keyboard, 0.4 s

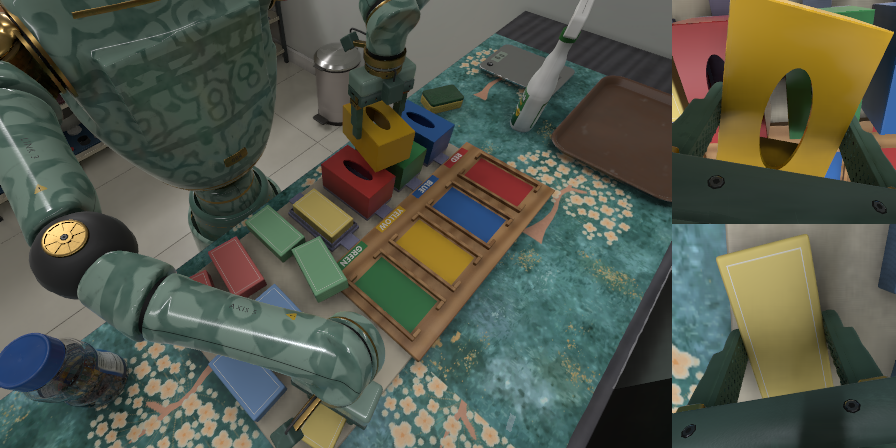R -20 572 50, -8 99 -13, -88 -1 48, 58. L 72 444 534, -1 100 0, 88 1 48, 82. Base. Camera 609, -2 83 55, 100 2 0

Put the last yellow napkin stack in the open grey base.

R> a2 r31 w7 q2 x10 L> x10
